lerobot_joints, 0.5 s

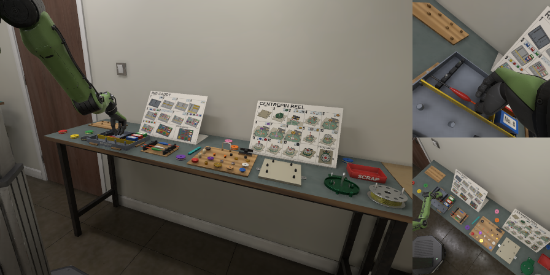R joints 17 21 70 -67 40, 534 -379 49, -12 8 -99, 72 -68 -14, 12, tips 15 33 124, 24 59 125, 7 60 125, -10 41 62. Torso joints 845. Base. Camera -788 -413 455, 88 -35 -32, -36 -93 3
{"j1.pos": 17.4, "j2.pos": 20.6, "j3.pos": 69.7, "j4.pos": -66.6, "j5.pos": 40.3, "grip.pos": 12, "thumb_x.pos": 15.1, "thumb_y.pos": 32.8, "thumb_z.pos": 124.3, "index_x.pos": 24.1, "index_y.pos": 59.4, "index_z.pos": 125.5, "middle_x.pos": 6.6, "middle_y.pos": 59.7, "middle_z.pos": 125.3, "ring_x.pos": -9.9, "ring_y.pos": 40.9, "ring_z.pos": 61.9, "t1.pos": 845.3, "forward.pos": 0.0, "left.pos": 0.0, "turn_left.pos": 0.0}

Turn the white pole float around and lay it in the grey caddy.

{"j1.pos": -0.5, "j2.pos": 31.8, "j3.pos": 92.4, "j4.pos": -63.9, "j5.pos": 43.4, "grip.pos": 15, "thumb_x.pos": 15.2, "thumb_y.pos": 32.4, "thumb_z.pos": 124.3, "index_x.pos": 24.1, "index_y.pos": 61.4, "index_z.pos": 125.5, "middle_x.pos": 6.6, "middle_y.pos": 61.7, "middle_z.pos": 125.3, "ring_x.pos": -9.9, "ring_y.pos": 39.9, "ring_z.pos": 64.9, "t1.pos": 845.3, "forward.pos": -0.1, "left.pos": 0.0, "turn_left.pos": 0.0}
